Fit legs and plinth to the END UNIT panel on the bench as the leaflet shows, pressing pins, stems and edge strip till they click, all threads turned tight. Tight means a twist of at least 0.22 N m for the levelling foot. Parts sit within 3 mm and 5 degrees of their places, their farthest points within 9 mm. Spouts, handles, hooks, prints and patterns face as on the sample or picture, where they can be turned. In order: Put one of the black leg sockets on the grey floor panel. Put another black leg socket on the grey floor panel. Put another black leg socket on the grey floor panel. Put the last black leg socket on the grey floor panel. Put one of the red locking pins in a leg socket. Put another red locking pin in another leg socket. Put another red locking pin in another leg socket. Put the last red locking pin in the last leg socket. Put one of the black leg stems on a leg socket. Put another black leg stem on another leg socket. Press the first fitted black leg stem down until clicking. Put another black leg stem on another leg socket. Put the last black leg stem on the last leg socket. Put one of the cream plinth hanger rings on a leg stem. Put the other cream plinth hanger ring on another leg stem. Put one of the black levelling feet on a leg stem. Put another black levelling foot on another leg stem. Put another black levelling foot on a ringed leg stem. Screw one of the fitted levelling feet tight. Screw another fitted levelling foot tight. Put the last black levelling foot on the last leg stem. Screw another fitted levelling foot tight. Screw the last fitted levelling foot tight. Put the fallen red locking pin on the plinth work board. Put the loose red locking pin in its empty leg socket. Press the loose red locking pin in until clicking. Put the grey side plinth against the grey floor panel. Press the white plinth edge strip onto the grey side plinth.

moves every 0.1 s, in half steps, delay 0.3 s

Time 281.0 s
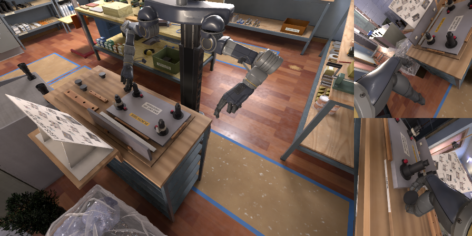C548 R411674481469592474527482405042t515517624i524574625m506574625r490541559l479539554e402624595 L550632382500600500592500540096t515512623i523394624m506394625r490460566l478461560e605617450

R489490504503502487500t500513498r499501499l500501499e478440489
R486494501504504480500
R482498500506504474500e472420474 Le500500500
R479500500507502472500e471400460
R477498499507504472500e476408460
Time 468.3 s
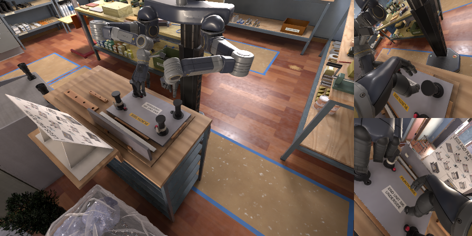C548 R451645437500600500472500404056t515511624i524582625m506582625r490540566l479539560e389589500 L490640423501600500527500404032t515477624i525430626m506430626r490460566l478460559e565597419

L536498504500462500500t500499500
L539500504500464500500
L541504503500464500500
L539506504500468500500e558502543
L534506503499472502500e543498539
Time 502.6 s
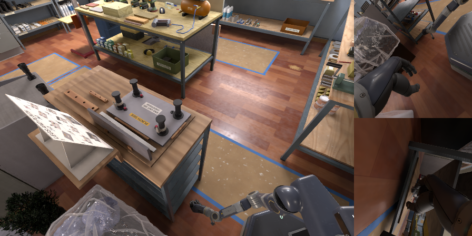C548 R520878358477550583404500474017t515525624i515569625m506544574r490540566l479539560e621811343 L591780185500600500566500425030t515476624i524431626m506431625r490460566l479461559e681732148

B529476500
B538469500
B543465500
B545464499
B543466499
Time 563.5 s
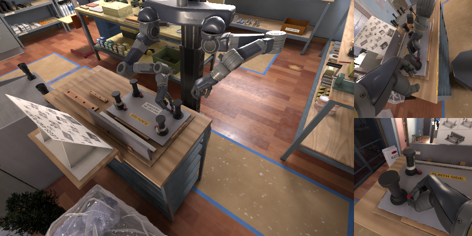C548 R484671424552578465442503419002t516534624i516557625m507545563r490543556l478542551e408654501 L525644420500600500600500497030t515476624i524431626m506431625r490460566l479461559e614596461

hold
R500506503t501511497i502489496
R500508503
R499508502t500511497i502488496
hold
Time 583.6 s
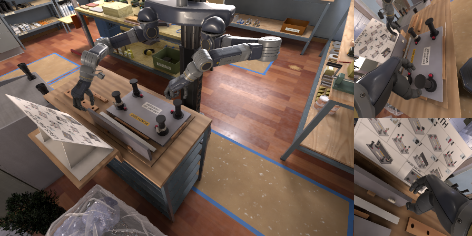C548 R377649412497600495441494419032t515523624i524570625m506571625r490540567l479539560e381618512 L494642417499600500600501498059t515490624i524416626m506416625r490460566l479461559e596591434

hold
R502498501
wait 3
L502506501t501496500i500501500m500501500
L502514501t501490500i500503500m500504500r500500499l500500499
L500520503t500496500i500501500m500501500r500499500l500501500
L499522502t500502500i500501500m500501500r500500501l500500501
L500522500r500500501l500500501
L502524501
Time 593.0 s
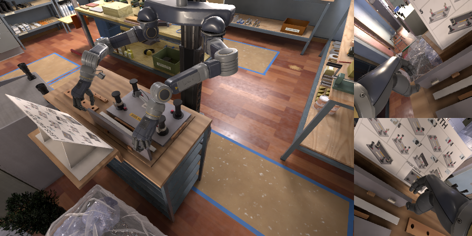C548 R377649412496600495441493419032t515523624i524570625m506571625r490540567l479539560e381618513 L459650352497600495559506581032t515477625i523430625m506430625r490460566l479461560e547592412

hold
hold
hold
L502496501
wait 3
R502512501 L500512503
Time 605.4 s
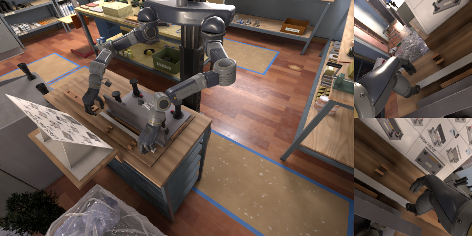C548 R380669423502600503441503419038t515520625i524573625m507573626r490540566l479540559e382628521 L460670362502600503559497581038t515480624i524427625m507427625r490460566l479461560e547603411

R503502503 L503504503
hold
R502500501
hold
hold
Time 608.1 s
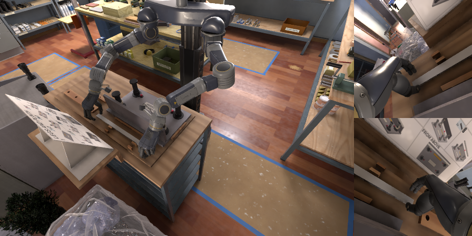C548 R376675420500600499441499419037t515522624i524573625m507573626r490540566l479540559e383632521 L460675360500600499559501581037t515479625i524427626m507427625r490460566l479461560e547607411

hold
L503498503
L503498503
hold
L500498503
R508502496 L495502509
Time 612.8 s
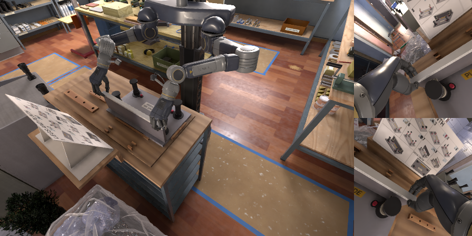C548 R394646435499600498441498419016t515531625i523562625m506562626r490543556l478542551e378619526 L475646375499600499559502581016t515469624i523439625m506438625r490458556l478459551e568592416

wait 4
R499504502 L500504503
R499508502t500521493m500488494 L500510503
R500510503 L500512503i499511496m500508497
R500510503 L502510501
R500510503 L502508501
R502508501 L502506501
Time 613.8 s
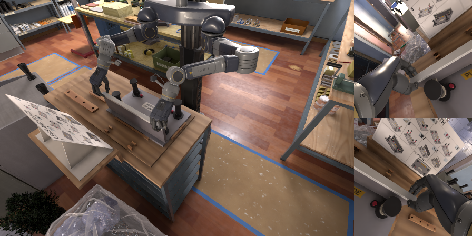C548 R393647435499600498441498419016t515531625i523562625m506562626r490543556l478542551e379620527 L474648375499600499559501581016t515469624i523439625m506438625r490458556l478459551e568593416

L503504503
hold
hold
hold
R500504503t501530488i498486495m499484493 L502504501t503472489i497515494m499513495r500499500
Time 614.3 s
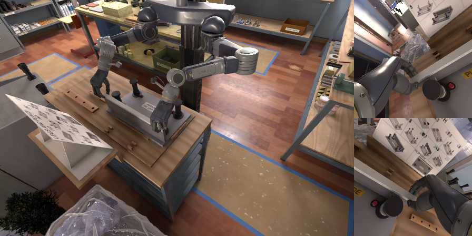C548 R393650435499600498441498419016t514531625i523562625m506562626r490543556l478542551e379621527 L475650375499600498559502581016t515470624i524439625m506438625r490458556l478459551e568594416

R500508503t502533485i498484494m499482491 L502508501t503469486i497517493m499514493
R500510503t502534485 L502512501t504467486i497518493m499515493
R500512503 L502514501
R500516503 L502518501i496518493
R500520503 L502522501
hold
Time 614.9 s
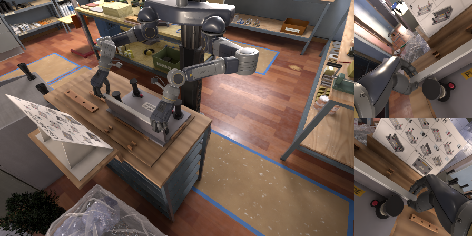C548 R393650435499600498441497419015t514532624i523562625m505562625r490543556l478542551e379622527 L475650375499600498559502581015t515469624i525439625m506439625r490457556l478459551e568594416

hold
hold
R500508500 L503510500
R502502501 L503504503
R502500501 L502500501e497492500
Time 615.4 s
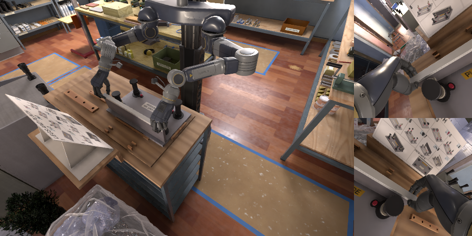C548 R393651435498600497441497419015t514532624i523562625m505562625r490543556l478542551e379623527 L474650375498600498559503581015t515469624i524439625m506439625r490457556l478459551e568595416

R502498501 L502498501
R502496504 L503496503
R502494504 L503494503
L503494503
hold
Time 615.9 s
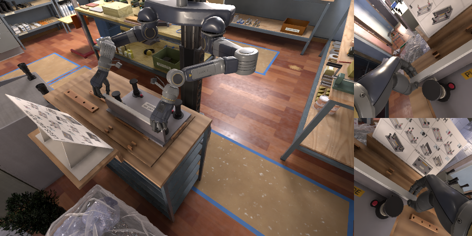C548 R393650435499600498441498419015t514531624i523562625m505561625r490543556l478542551e379622527 L474650375499600499559501581015t515469624i524439625m506439625r490457556l478459551e567594416

hold
hold
R500498500 L500496500
R498500499 L498500499
R500502500 L500504500
R500504503 L502504501
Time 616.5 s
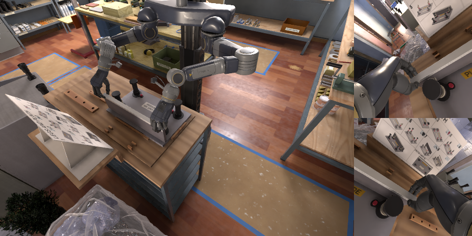C548 R393650435499600498441498419015t514531624i523562625m505562625r490543556l478542551e379622527 L475650375499600499559501581015t515469624i524439625m506439625r490457556l478459551e568594416

hold
R500500503t502526490i498487496m500486494 L502500501t503475491i498514495m499511496
Rt500509498i499496499m500495499 Lt501491498i499505499m500504499
Rt500499500i500501500m500501500 Lt500501500i500499500m500499500
Rt500498500i500502500m499502500 Lt500502500i500498500m500498500
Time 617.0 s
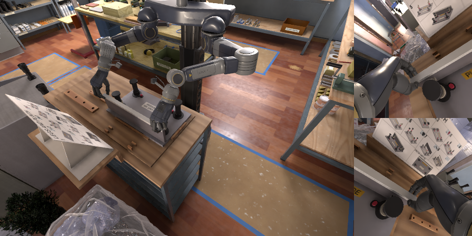C548 R393650435499600498441498419015t514532624i523562625m505562625r490543556l478542551e379622527 L474650375499600498559502581015t515469624i524439625m506439625r490457556l478459551e567594416

Rt500497500i500503500m500503500 Lt500502500i500497500m500497500
R502500501t500497500i500504500m500504500 Lt500503500i500496500m500496500
Rt500492499i500508500m500508499r500498504l501498504 Lt500508500i500492500m500492500r500502503l500500503
Ri500506500m500507499r500499504l500499503 Lt500506500i500493500r500501503l500501503
Rt501496500m501504500r500498507l501498505 Lt500503500r500502506l501502506
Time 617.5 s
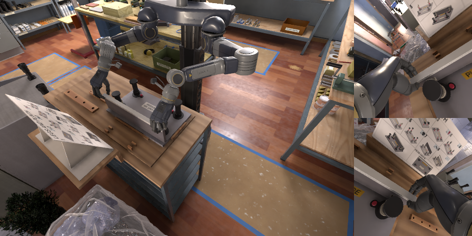C548 R393650435499600498441498419021t514528625i523564625m505564626r490543556l478542551e379622527 L474650375499600499559501581021t515472624i524437625m506436626r490457556l478459551e567594416

Ri501501500l500499503 Lr500500504l500501504
R502496501r499500503 L500496503r500500504l500500503
R502488501r500500502l500500502 L500488503r500500502l500500502
R502474504r500500502e497480495 L502474504r500500502
R503460505e495472493 L506460505l501500501
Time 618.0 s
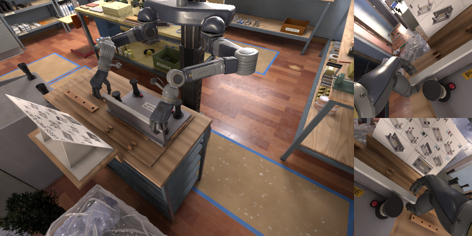C548 R393650435499600498441498419036t515521624i523571625m506572626r490541563l479540556e379622527 L474650375499600499559502581035t515478624i524429626m506429626r490459562l478460556e567594416

R505448512t500497500i500504500m500504500r500500502l500500502e494472498 L511450509t500503500i500496500m500496500r500501501l501500501
R509446526t500493500i500508500m500508500e495474503 L521446518t500507500i500492500m500492500r500501501e519494508
R512448539l501500501e494476513 L533448523t500507500e531506510
R511456540 L535458524r500500501e531512510
R509468533 L529470519e519516505
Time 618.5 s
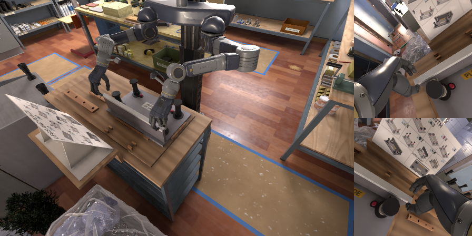C548 R394642436499600498441498419037t515521625i524572625m506573626r490541565l478539558e378617526 L475642376499600498559502581036t515479624i524428626m506428626r490459565l479460559e568590417

R506480524 L518482513e513514503
R504488514 L512488507500500500500
R502494507 L507494504
R502496504 L505496504
R502496504 L502496504
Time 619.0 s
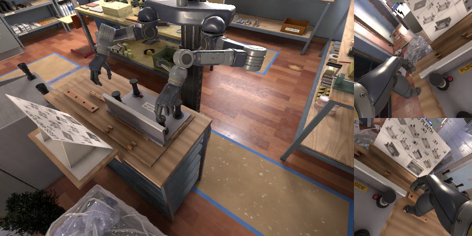C548 R396632444499600498441498419050t515515625i524579625m507580626r490541566l479539559e377613531 L482632381499600498559502581050t515486624i524421626m506421626r490460566l479460559e575593419

hold
hold
hold
hold
hold
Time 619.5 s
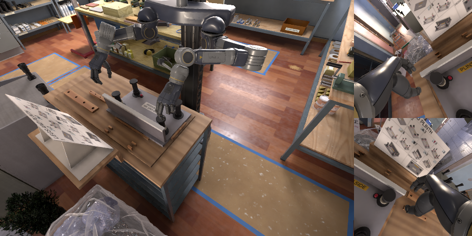C548 R396631445499600498441498419050t515515625i524579625m507580626r490541566l479539559e377612531 L483631381499600498559502581050t515486624i524421626m506421626r490459566l479460559e576593420

hold
hold
hold
hold
hold
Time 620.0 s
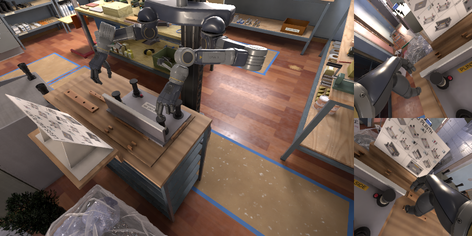C548 R396631445499600498441498419050t515515625i524579625m507580626r490541566l479539559e377612531 L483631381499600498559502581050t515486624i524421625m506421626r490459566l479460559e576593420

hold
hold
hold
hold
hold
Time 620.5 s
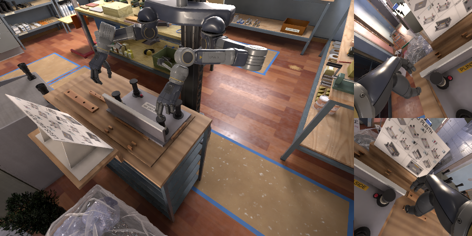C548 R396631445499600498441498419050t515515625i524579625m507580626r490541566l479539559e377612531 L483631381499600498559502581050t515486624i524421625m506421626r490459566l479460559e576593420

done
